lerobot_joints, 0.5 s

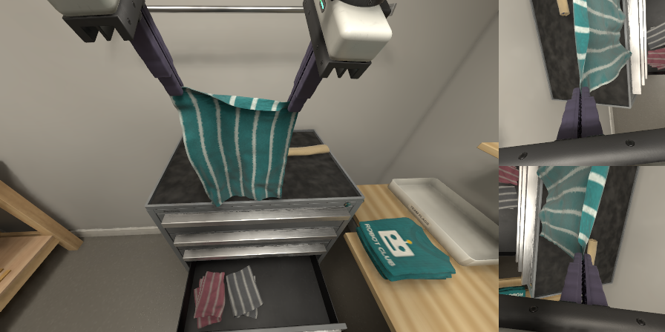R joints 123 33 -79 104 96 -99 -19, 472 -109 1269, 52 5 -85, 85 0 52, 3. L joints 125 31 -76 98 96 -103 -22, 472 110 1303, 52 -5 -85, -85 1 -52, 2. Torso joints 402. Base. Head -3 40. Camera 155 -4 1380, 77 -4 -64, -5 -100 0
{"right_j1.pos": 123.2, "right_j2.pos": 33.3, "right_j3.pos": -78.5, "right_j4.pos": 104.0, "right_j5.pos": 95.5, "right_j6.pos": -98.8, "right_j7.pos": -18.7, "right_grip.pos": 2, "left_j1.pos": 124.8, "left_j2.pos": 30.9, "left_j3.pos": -75.5, "left_j4.pos": 98.2, "left_j5.pos": 96.4, "left_j6.pos": -102.9, "left_j7.pos": -21.7, "left_grip.pos": 1, "t1.pos": 401.5, "forward.pos": 0.0, "left.pos": 0.0, "turn_left.pos": 0.0, "pan.pos": -3.0, "tilt.pos": 39.9}

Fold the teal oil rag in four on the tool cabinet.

{"right_j1.pos": 120.6, "right_j2.pos": 33.1, "right_j3.pos": -79.7, "right_j4.pos": 102.5, "right_j5.pos": 93.9, "right_j6.pos": -97.2, "right_j7.pos": -20.3, "right_grip.pos": 3, "left_j1.pos": 122.3, "left_j2.pos": 30.8, "left_j3.pos": -76.7, "left_j4.pos": 97.4, "left_j5.pos": 94.8, "left_j6.pos": -101.4, "left_j7.pos": -22.5, "left_grip.pos": 2, "t1.pos": 401.5, "forward.pos": -0.2, "left.pos": 0.0, "turn_left.pos": 0.0, "pan.pos": -3.0, "tilt.pos": 40.0}
